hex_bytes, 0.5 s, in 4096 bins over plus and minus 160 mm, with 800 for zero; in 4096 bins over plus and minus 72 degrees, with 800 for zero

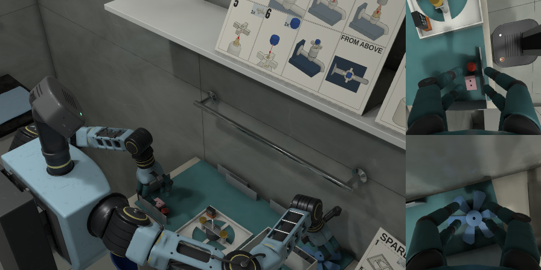R 305 1200 1020, 33 92 18, 48 0 -88, 46, tips 18 -31 131, 19 31 131, -19 31 131, -19 -31 131. L -205 1176 1238, 18 98 -8, -83 11 -55, 36, tips 19 26 131, 19 -26 131, -19 -26 131, -19 26 131. Camera 1264, -3 60 80, 100 5 0

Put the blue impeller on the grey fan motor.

80080080080080080097A80080080080080080080080080080080080076C8948987C4809753AD4800800800800800800800800800800800800
